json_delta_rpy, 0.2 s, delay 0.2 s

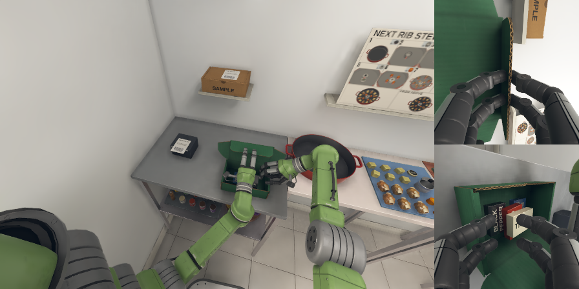R 570 -124 96, 4 67 -74, 3 74 67, 26, tips 19 -21 147, 18 21 147, -18 21 147, -18 -21 146. L 610 -38 202, 98 -5 20, -20 1 98, 0, tips 18 7 147, 18 -7 146, -18 -7 146, -18 7 146. Base. Camera 110 14 751, 68 12 -72, 18 -98 0

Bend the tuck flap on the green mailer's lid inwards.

{"left": {"position": {"x": 5.1, "y": -0.6, "z": -10.6}, "rotation": {"roll": 0.1, "pitch": -1.6, "yaw": 0.2}, "index": {"index_x": 0.0, "index_y": -1.4, "index_z": 1.5}, "ring": {"ring_x": 0.0, "ring_y": 1.6, "ring_z": 0.7}}}
